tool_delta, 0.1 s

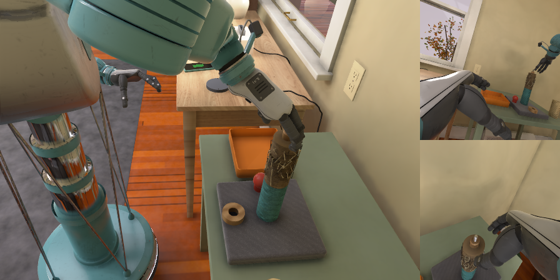R 151 350 455, 36 90 24, 56 0 -83, 68, tips 15 7 125, 21 89 126, 4 91 125. L -203 518 827, 48 36 -80, -86 36 -36, 96, tips 15 12 123, 21 -106 124, 4 -106 125. Base. Camera 674, 3 64 76, 100 -4 0

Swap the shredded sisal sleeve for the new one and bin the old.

R500501534500500500494t500501500i500499499m500498500 L500500500
